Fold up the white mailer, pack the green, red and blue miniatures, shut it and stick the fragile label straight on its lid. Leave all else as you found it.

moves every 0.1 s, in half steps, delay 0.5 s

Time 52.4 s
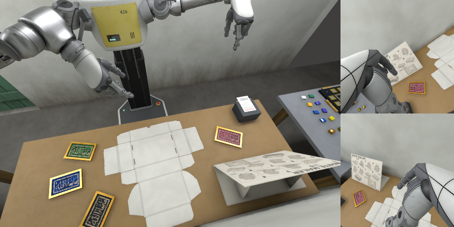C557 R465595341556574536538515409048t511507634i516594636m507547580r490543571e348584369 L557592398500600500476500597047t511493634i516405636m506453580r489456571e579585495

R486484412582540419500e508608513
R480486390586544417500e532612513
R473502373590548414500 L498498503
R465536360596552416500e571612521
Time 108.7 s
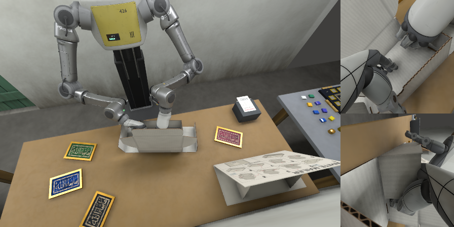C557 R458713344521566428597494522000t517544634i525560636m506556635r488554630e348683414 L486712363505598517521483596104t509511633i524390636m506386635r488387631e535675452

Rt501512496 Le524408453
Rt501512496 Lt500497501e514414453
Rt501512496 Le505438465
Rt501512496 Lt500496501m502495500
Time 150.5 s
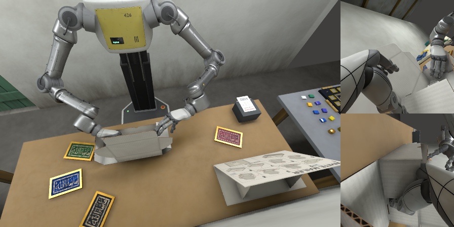C557 R428714331532567433592494538000t517543634i524560636m506556635r489554631e326670413 L491682344446570453563570533096t509506634i524396637m506391635r489391632e565664456

Rt501512496
Rt501511496
Rt501511496
Rt501511496 L498500499
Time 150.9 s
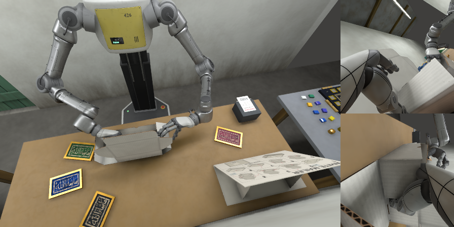C557 R428714331532567433592494538000t517543634i524560636m506556635r489554631e326670413 L493691342435558451560579515096t509506634i524396637m506391635r489391632e552676453

Rt501512496
Rt501512496 L491498499500500497500t500498500i501494498m500503500r500502500e508494496
Rt501512496 L475494494502500494500i501496498
Rt501512496 L464488492504500491500t501496500m500504500r500504500
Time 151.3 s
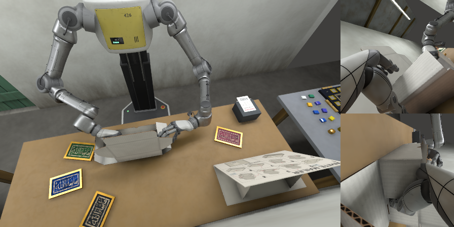C557 R428714331532567433592494538000t517543634i524560636m506556635r489554631e326670413 L493696342435558452560579515096t509506634i524396637m506391635r489391632e549678452

Rt501512496 L460480491504502491500i500497498
Rt501512496 L459476493501502496500t500501500i500499498m500503500r500504500
Rt501512496 L460480494498500503500t500498500i500497499m500501500r500502500
Rt501512496 L466484493497498508500t500488502i500498500m500503500
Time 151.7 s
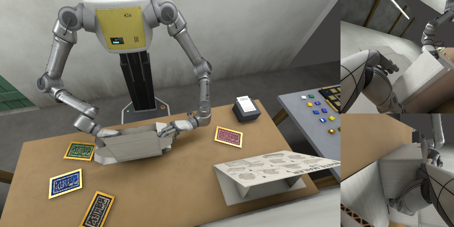C557 R428714331532567433592494538000t517543634i524560636m506556635r489554631e326670412 L491696341436560452561578515095t509505634i524396637m506392635r489392632e550677452

Rt501512496 L481492496497498505500t500490502i500496500m500501500
Rt501512496 Lt500491501i500499500m500502500r500501500
Rt501512496 Lt500495500
Rt501512496 Lt500495500
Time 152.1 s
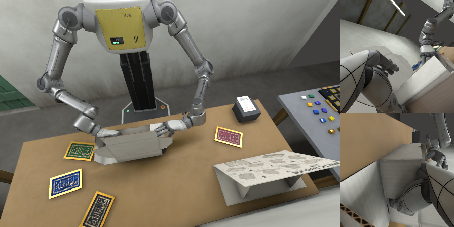C557 R428714331532567433592494538000t517543634i524560636m506556635r489554631e326670412 L483692340438563454564575516093t509505634i525396637m506396635r489396632e551675448

Rt501512496 Lt500496500i500501500
Rt501512496 L497498500t500496500m500501500r500501500
Rt501512496 Lt500496500i500501500
Rt501512496 Lt500495500i500501500m500502500r500502500
Rt501512496 L500502500t500494500r500502500
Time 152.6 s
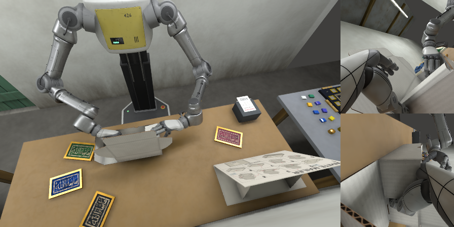C557 R428714331532567433592494538000t517543634i524560636m506556635r489554631e326670412 L480691339437561452562577515087t510498635i525392636m506398635r489397632e549676448

Rt501512496 L502506501t500494500i500502500
Rt501512496 L502506501t500494500m500502500r500502500
Rt501512496 L503506500t500494500i500502500m500502500r500502500
Rt501512496 L503506500t500495500i500502500m500502500r500503500
